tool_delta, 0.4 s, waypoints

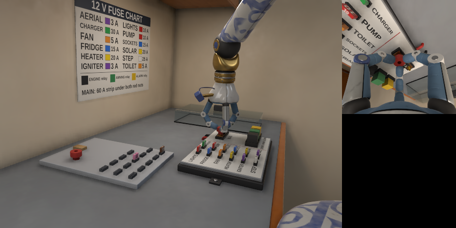R 164 203 747, 4 100 8, 0 -8 100, 20, tips 0 -17 131, 16 8 132, -15 10 132. Base. Camera 254, 1 21 98, 100 -5 0

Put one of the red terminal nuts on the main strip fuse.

R500500500499500604485t500512493i480492485m516487484 B500500500
